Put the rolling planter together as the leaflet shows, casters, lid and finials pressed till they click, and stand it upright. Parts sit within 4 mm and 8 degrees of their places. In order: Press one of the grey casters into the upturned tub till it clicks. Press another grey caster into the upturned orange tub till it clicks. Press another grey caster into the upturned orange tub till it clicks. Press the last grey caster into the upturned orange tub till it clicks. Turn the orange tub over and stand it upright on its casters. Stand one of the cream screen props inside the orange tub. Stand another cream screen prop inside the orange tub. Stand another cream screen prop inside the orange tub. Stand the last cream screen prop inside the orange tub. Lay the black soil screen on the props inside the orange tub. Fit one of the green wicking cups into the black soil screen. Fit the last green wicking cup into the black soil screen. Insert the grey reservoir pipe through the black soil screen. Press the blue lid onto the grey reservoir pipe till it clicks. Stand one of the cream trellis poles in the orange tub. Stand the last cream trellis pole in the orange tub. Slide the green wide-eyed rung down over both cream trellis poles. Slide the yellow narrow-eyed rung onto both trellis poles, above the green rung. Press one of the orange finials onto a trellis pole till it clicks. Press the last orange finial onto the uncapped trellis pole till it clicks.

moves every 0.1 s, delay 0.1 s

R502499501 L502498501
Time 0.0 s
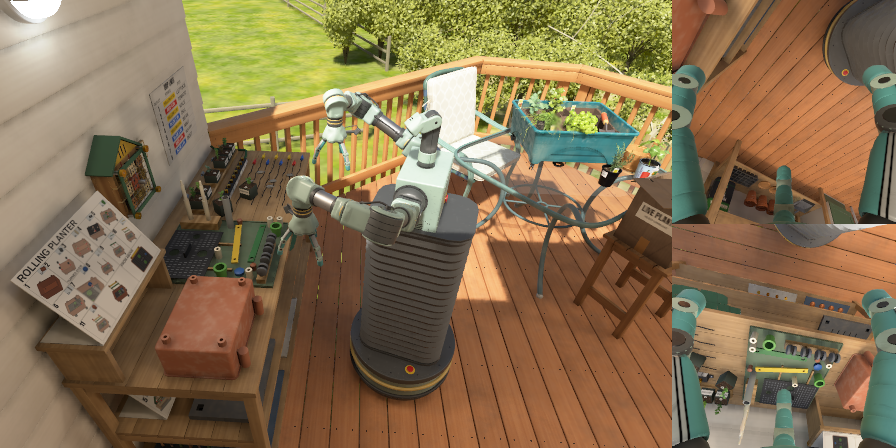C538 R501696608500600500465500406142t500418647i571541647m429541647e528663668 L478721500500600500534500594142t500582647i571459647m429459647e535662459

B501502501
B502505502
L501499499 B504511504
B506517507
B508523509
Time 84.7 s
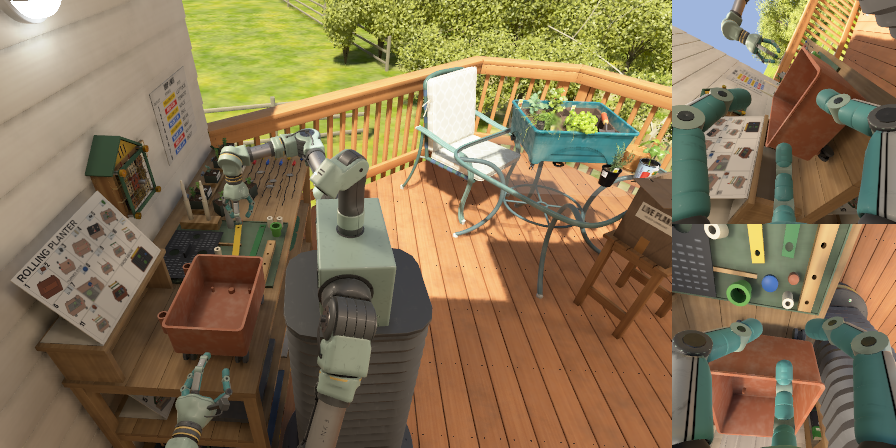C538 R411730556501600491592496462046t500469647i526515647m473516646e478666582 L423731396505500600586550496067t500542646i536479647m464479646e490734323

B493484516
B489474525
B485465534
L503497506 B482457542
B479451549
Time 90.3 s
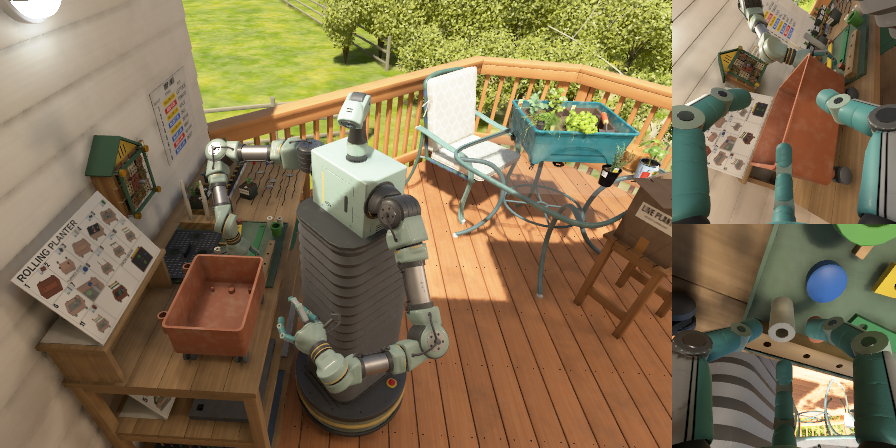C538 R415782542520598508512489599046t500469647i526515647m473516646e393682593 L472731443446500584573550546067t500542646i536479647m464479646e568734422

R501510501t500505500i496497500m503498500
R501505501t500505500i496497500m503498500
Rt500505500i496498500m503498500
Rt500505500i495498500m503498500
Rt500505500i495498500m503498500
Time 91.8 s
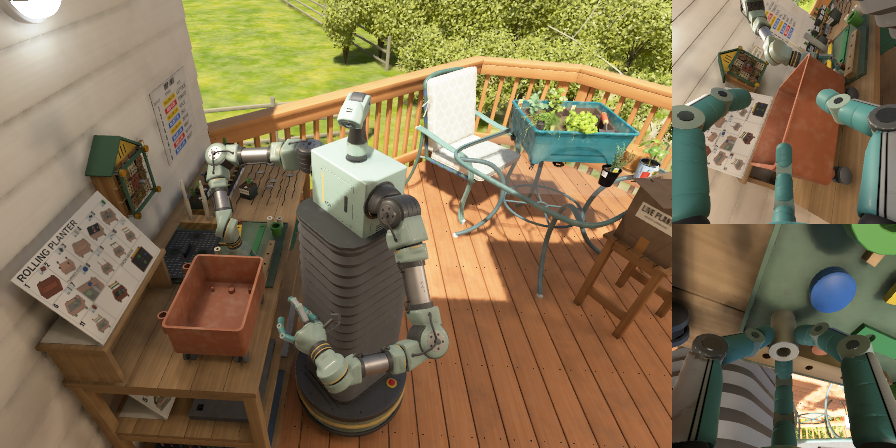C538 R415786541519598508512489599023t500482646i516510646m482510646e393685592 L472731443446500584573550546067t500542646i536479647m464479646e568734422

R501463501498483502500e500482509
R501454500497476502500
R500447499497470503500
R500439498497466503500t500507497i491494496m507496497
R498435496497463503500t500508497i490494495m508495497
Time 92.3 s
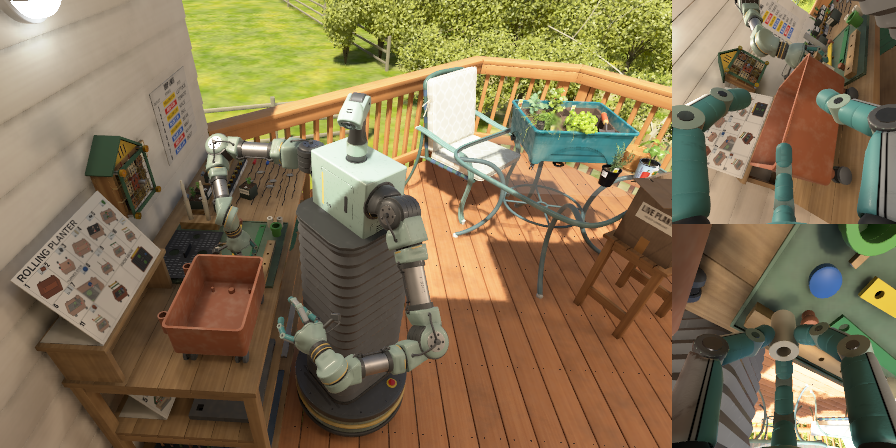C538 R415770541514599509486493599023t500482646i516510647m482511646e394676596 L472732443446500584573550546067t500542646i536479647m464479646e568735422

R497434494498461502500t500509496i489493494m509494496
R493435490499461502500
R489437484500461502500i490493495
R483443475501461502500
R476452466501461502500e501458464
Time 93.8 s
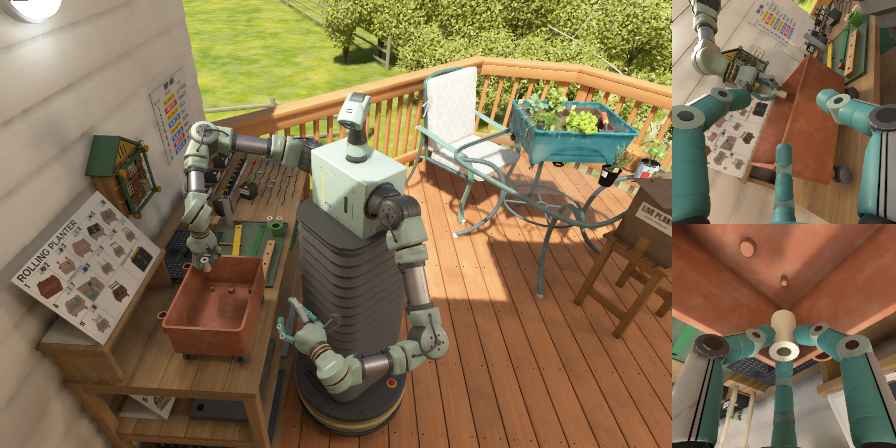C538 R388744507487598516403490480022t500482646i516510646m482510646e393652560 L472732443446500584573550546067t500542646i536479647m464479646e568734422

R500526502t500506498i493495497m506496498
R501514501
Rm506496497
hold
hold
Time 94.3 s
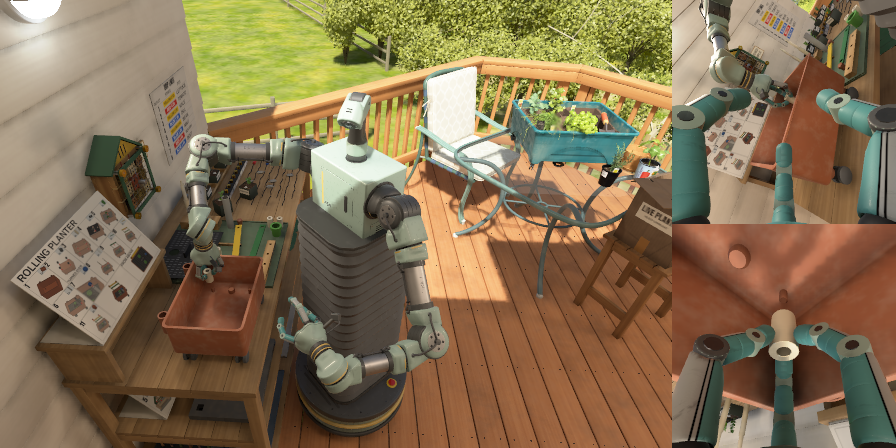C538 R388756507486598516403490478023t500482647i516510647m482510646e392661558 L472731443446500584573550546067t500542646i536479647m464479646e568734422

hold
hold
hold
R501499502
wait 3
R501507501497500499500
R502516501494500497500
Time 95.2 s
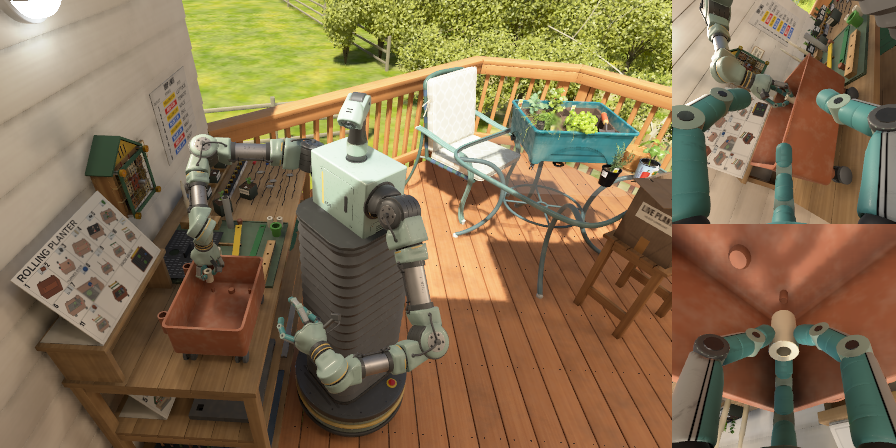C538 R389756507486598515403490478022t500482647i516510647m482510646e392661559 L472731443446500584573550546067t500542646i536479647m464479646e568734422

R502520501
R501518501496500498500
R501515501
R501512501
R501512501
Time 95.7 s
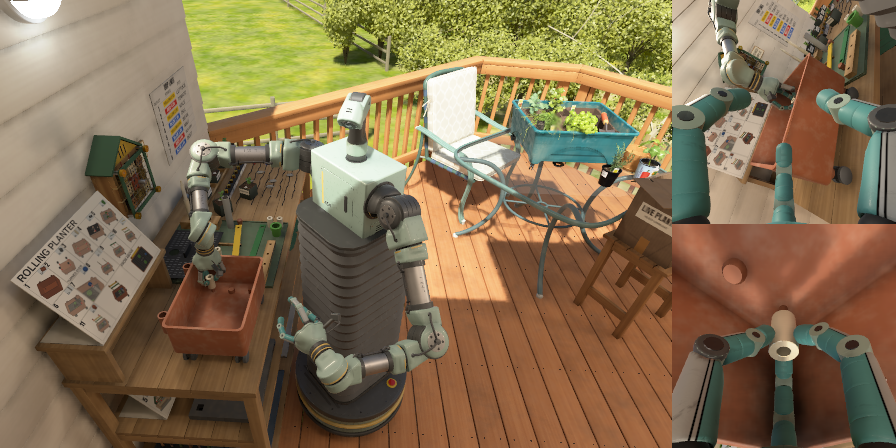C538 R389764507489599510403492479022t500482647i516510647m482510646e391668561 L472731443446500584573550546067t500542646i536479647m464479646e568734422

R501512500
R501512501
R501510501
R500506501
hold
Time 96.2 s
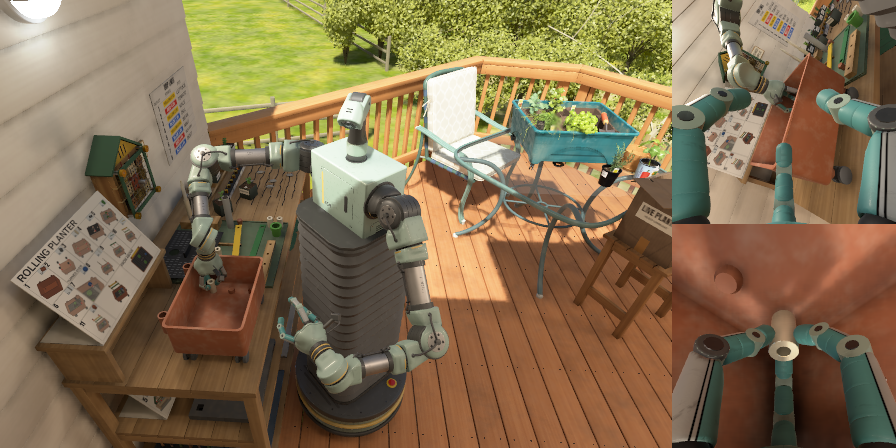C538 R389769507489599510403491479022t500482647i516510647m482510646e391671560 L472731443446500584573550546067t500542646i536479647m464479646e568734422

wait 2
Rt500503498i497497498m503498499
Rt500499500i499500500m501500500
Rt500498500i501501500m499501500
Rt500497500i502501500m498501500
Rt500497500i503502500m497502500
Rt500492500i507504500m493504500
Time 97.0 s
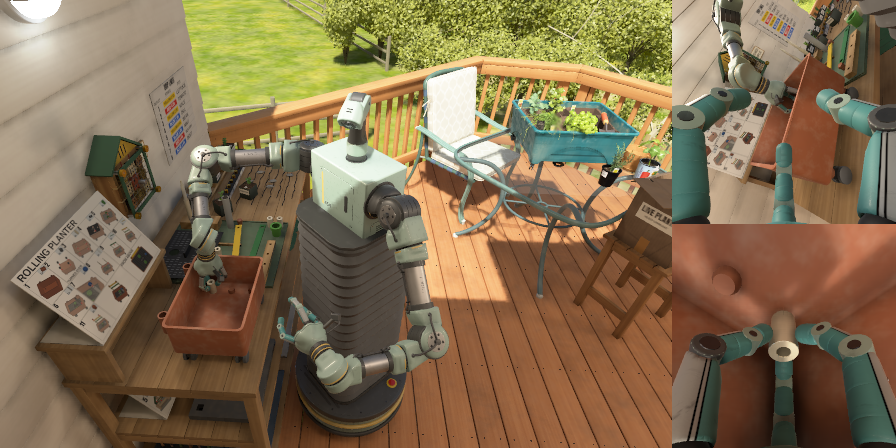C538 R389770507489599510403491479028t500478647i518511647m480512646e391671559 L472731443446500584573550546067t500542646i536479647m464479646e568734422

Ri506503500m495503501
Rt500496500m498501501
hold
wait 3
R501488501
R501477501
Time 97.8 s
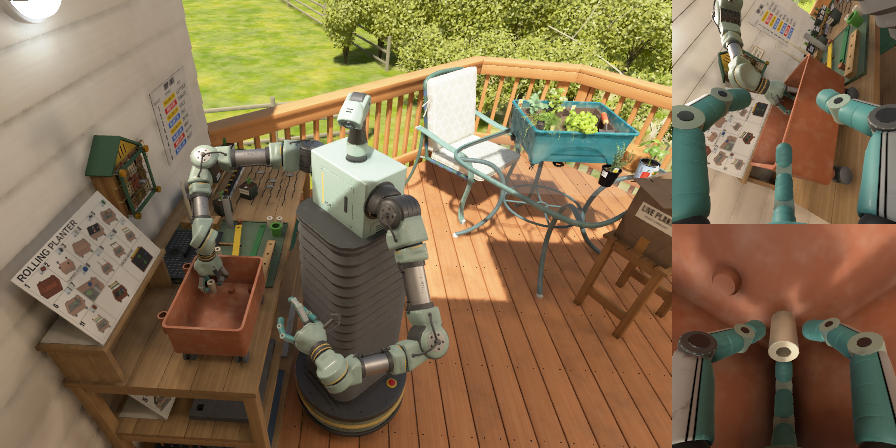C538 R389770507489599510403491479040t500472647i524514647m476514647e391671560 L472731443446500584573550546067t500542646i536479647m464479646e568734422

R501463501
R501454501t500497500i503501500m497502500
R500445503500502500500
R499440508500504499500
R496445522501508499500
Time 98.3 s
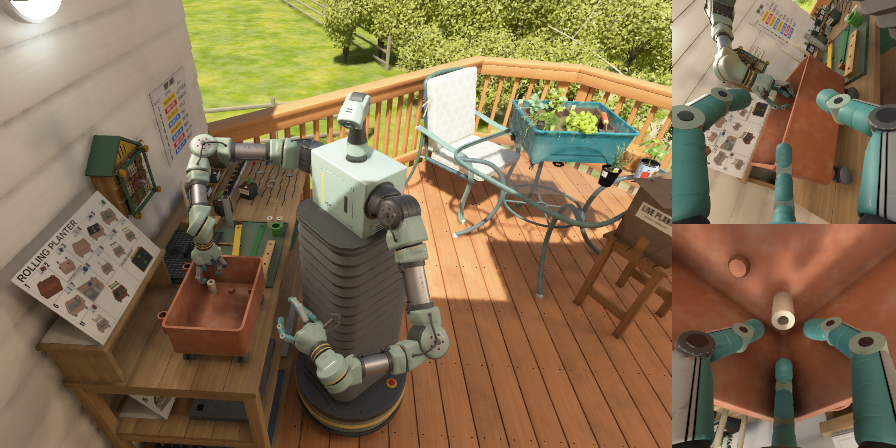C538 R389752507489599509402491480045t500470647i526515647m473515647e391658565 L472731443447500584573550546067t500542646i536479647m464479646e568734422

R493454539501511499500
R490469555501513499500
R488481563501513500500e506500562
R488492567502513500500e507512562
R487498568502514500500e510520562
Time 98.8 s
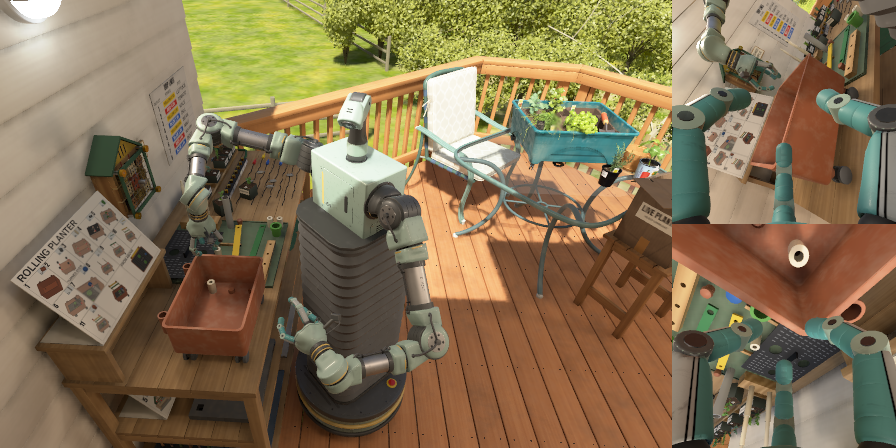C538 R385736526492599512400492496046t500469647i527515647m473516647e394653588 L472731443446500584573550546067t500542646i536479647m464479646e568734422

R487503567502514500500e513520558
R488508566502514500500e517523558
R489514564502513500500e518525551
R489522562502513500500e519523545
R490533556502513501500e516524534
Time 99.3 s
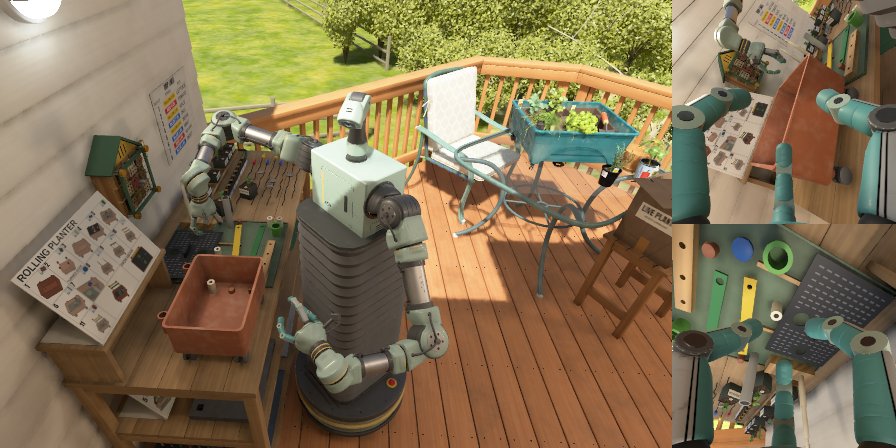C538 R379740555495599515402492517046t500469647i527515647m473516647e401663613 L472732443446500584573550546067t500542646i536479647m464479646e568734422

R491544547502513501500e511526523
R494553535502513501500
R496557524502513501500
R498556514502512501500
R499552508502511501500
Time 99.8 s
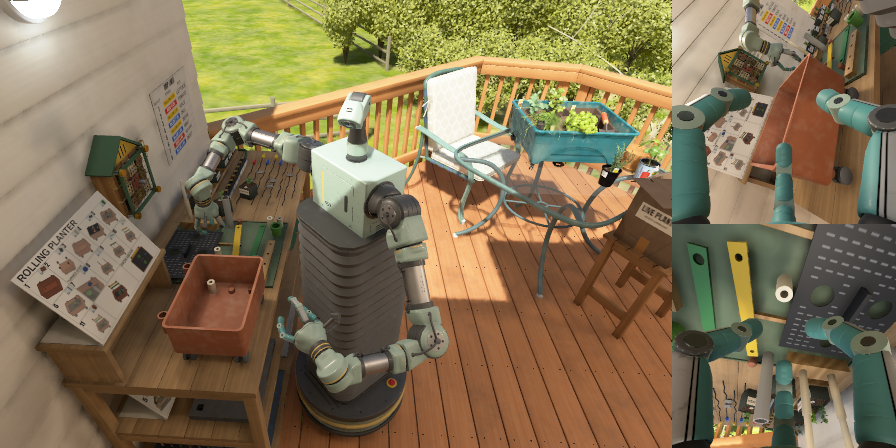C538 R376758571498598518406491534046t500469647i527515647m473516647e404671619 L472731443446500584573550546067t500542646i536479647m464479646e568734422

R501543504501509501500
R501534502501507501500
R502520501500504501500
hold
hold
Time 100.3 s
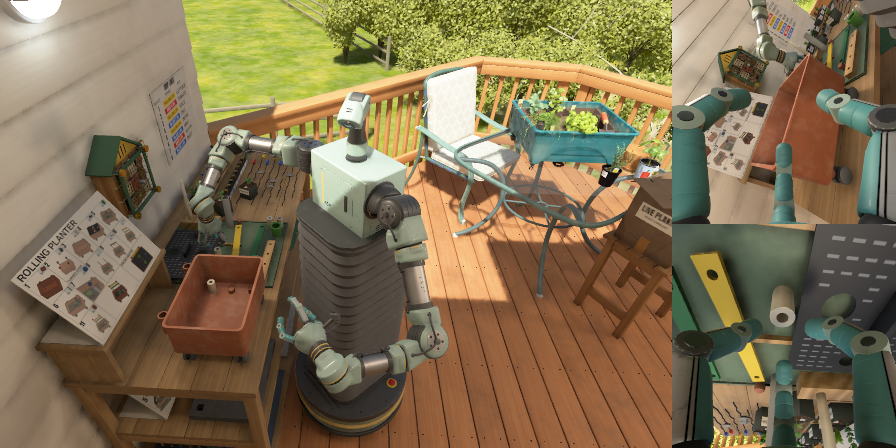C538 R375777574499598521412490545046t500469647i527515647m473516647e401678613 L472731443446500584573550546067t500542646i536479647m464479646e568734422

R501499500
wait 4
R501498499
hold
hold
R501498499
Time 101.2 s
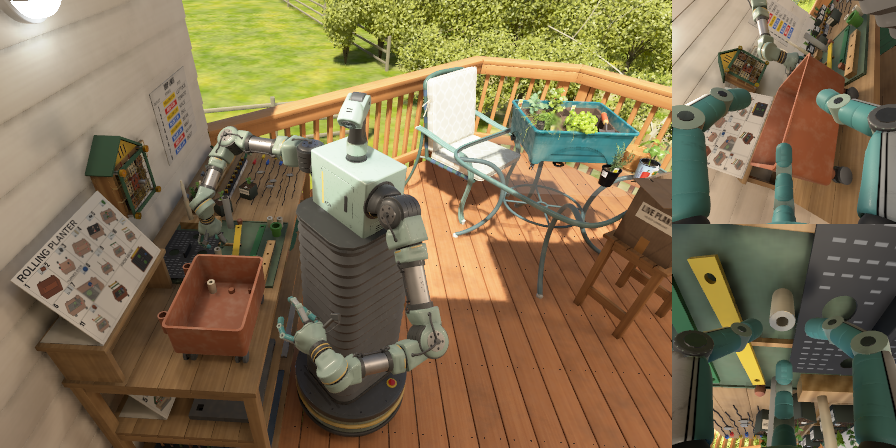C538 R375778573499598521412490545046t500469647i527515647m473516647e401679613 L472731443446500584573550546067t500542646i536479647m464479646e568734422

hold
hold
hold
R502506499
R503514498
R503519498
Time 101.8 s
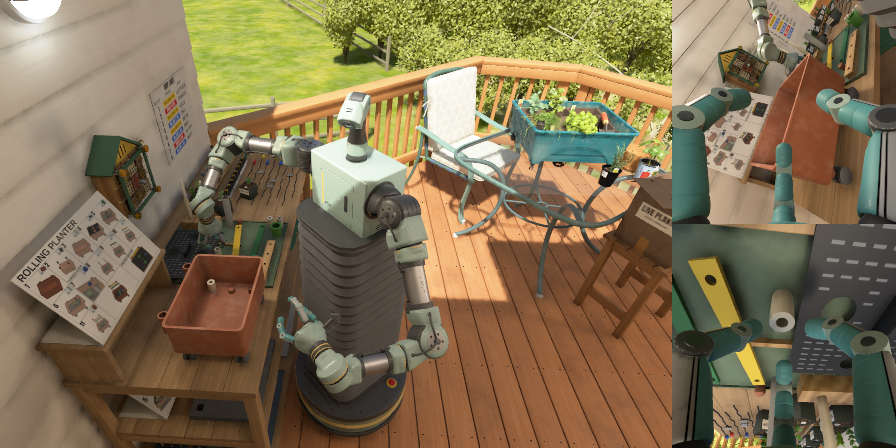C538 R376779573499598521412490546046t500469647i527515647m473516647e400679612 L472731443446500584573550546067t500542646i536479647m464479646e568734422

R502519499t500505500i495498500m504497500
R501515500500500500500i495497500m505497500
R501510500t500506500i495497500m505497500
Rt500505500i495497500m505497500
Rt500505500i495497500m505497500
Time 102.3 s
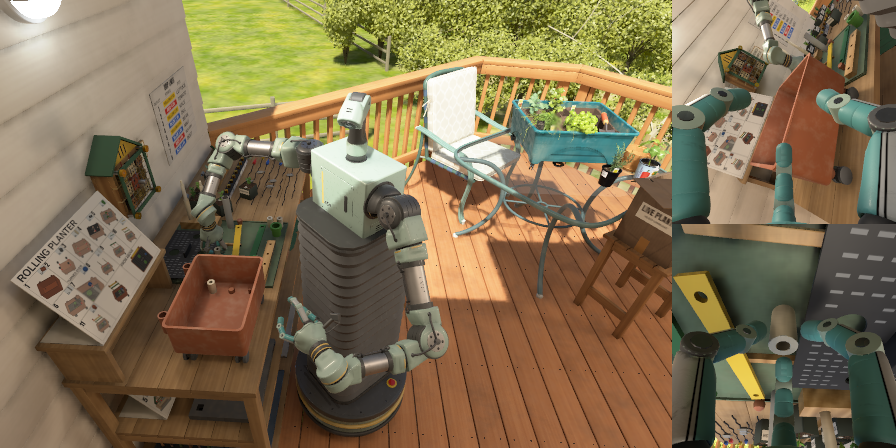C538 R376786572499598521412490545034t500475647i522512647m478513647e399683609 L472731443446500584573550546067t500542646i536479647m464479646e568734422

R501499501t500505500i495497500m505497500
Rt500505500i495497500m505497500
Rt500505500i494497500m505497500
Rt500503499i495498498m504498498
Rt500506497i491495495m508495495
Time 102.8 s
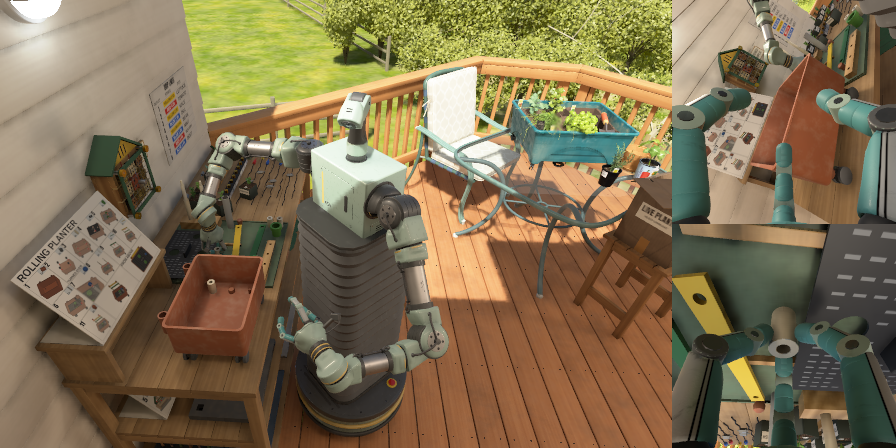C538 R376786572499598521412490545024t500481648i517510648m482510648e399683609 L472731443446500584573550546067t500542646i536479647m464479646e568734422

Rt500509495i488493492m512493493
hold
R501499500i489493494
R501496500m511494495
R501491500
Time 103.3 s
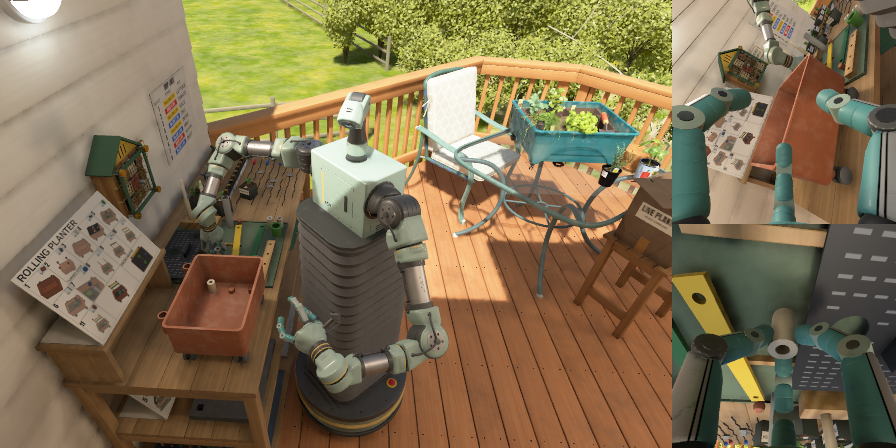C538 R376786572499598521412490545022t500481646i516509646m483509646e399683609 L472731443446500584573550546067t500542646i536479647m464479646e568734422

R501482500500501500500
R501472500500503500500
R502462499500505500500
R502453499500507500500
R503445498499509500500
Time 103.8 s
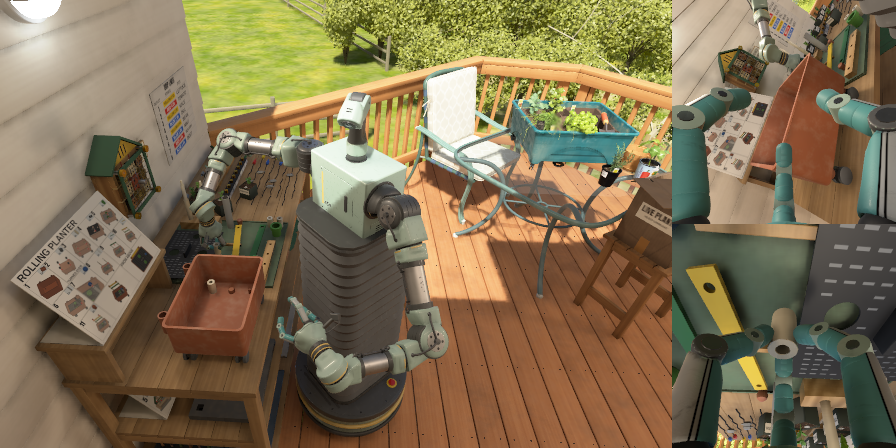C538 R376776572500598521413490549022t500481646i516509646m483509646e401678614 L472731443447500584573550546067t500542646i536479647m464479646e568734422

R504438497499510500500
R506433494499511500500e506477511 Le498500500
R508432491500511500500
R511434486500512500500
R515436480500512500500
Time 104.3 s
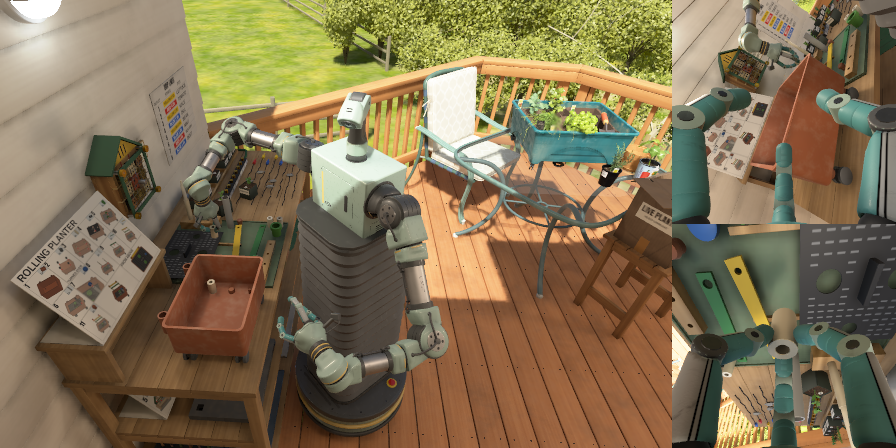C538 R378749570502598519422490562022t500481646i516509646m483509646e405668620 L472731443446500584573550546067t500542646i536479647m464479646e568734422

R521441472500512499500
R526448465500512499500
R531458458500512499500
R535467452500511500500
R538475449500511500500
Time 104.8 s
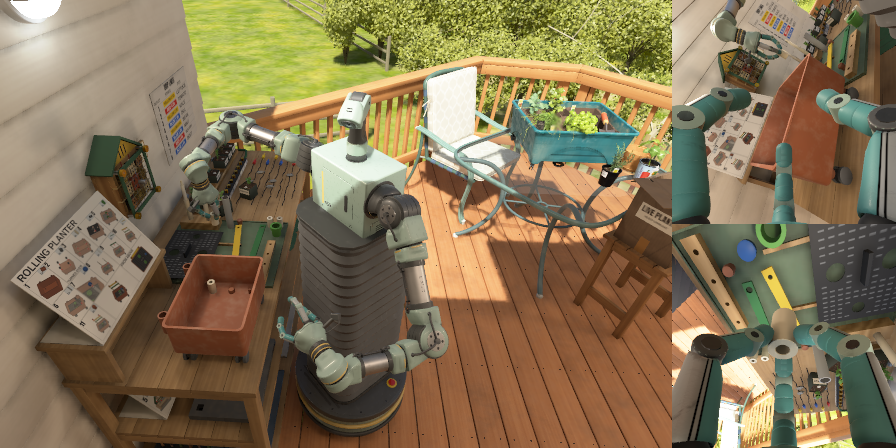C538 R386728558506598517433491574022t500481646i516509646m483509646e402662615 L472731443447500584573550546067t500542646i536479647m464479646e568734422

R539483447500511500500
R540490446500512499500i490493495
R540496445500512499500e483496444
R540502445500512499500
R539508446500512500500
